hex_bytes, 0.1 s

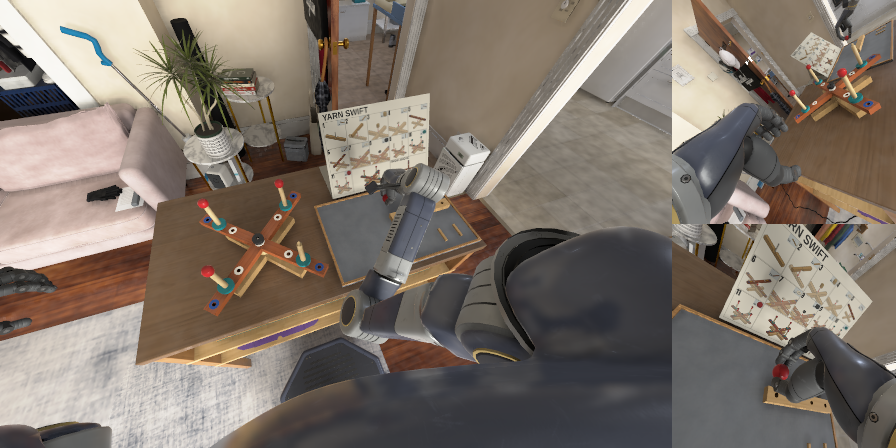R 158 526 456, 0 99 10, -9 -10 99, 18, tips 16 30 124, 23 62 125, 6 63 125, -10 42 56, -22 41 51. L -558 426 107, 21 91 35, -48 41 -78, 56, tips 15 -11 125, 21 -82 126, 4 -82 125, -13 -83 122, -27 -84 109. Base. Head -19 56. Camera 670, 0 83 56, 100 0 0

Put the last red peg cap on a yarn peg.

9167657947FF8067E6F738008008008008008008008008008008008008008008008008008008008008006A1800800800800800800800800800800800800800800800800800800800800
